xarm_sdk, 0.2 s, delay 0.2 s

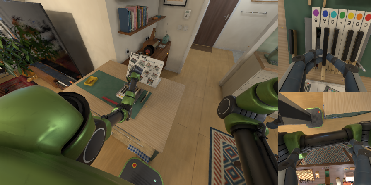R 270 -207 1447, 0 0 -100, 100 0 0, 126, tips 0 -75 146, 12 74 147, -12 74 147. L 638 429 991, -2 -6 -100, -2 100 -6, 6, tips 0 12 145, 12 -12 146, -12 -11 147. Base. Head 30 48. Camera 104 40 1663, 58 33 -75, 50 -87 0
right.set_servo_cartesian([270.3, -206.8, 1446.8, -179.9, 0.0, 90.0])
right.set_gripper_position(850)
right.move_thumb(0.0, -74.8, 145.6)
right.move_index(11.5, 73.6, 146.7)
right.move_middle(-11.5, 73.6, 146.7)
left.set_servo_cartesian([637.5, 429.1, 990.8, -176.6, -1.4, -178.7])
left.set_gripper_position(40)
left.move_thumb(0.0, 11.6, 144.9)
left.move_index(11.5, -11.7, 146.3)
left.move_middle(-11.5, -11.1, 146.6)
base.move(0.0, 0.0, 0.0)
head.move(29.9, 48.0)

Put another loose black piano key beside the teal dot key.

right.set_servo_cartesian([270.3, -206.5, 1446.9, -179.9, 0.0, 90.0])
left.set_servo_cartesian([637.2, 428.3, 985.9, -176.2, -1.3, -179.2])
left.set_gripper_position(0)
left.move_thumb(0.0, -0.8, 139.5)
left.move_index(11.5, -2.4, 142.6)
left.move_middle(-11.5, -0.6, 142.6)
base.move(0.0, 0.1, 0.0)
